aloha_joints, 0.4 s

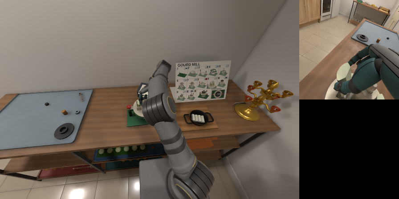R joints 141 -43 123 77 66 114 -96, 426 129 193, -47 0 -88, -2 100 1, 27, tips 13 11 105, 13 64 105, 6 37 55. Torso joints 489. Base. Head -6 47. Camera 19 151 661, 68 -7 -73, -10 -99 0
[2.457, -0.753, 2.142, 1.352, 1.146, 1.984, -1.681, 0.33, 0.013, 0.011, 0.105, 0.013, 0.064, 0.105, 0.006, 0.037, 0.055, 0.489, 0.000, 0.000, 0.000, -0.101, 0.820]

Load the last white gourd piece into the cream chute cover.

[2.451, -0.780, 2.148, 1.379, 1.148, 1.954, -1.709, 0.15, 0.013, 0.017, 0.104, 0.013, 0.058, 0.104, 0.006, 0.037, 0.055, 0.489, 0.000, 0.000, 0.000, -0.103, 0.820]
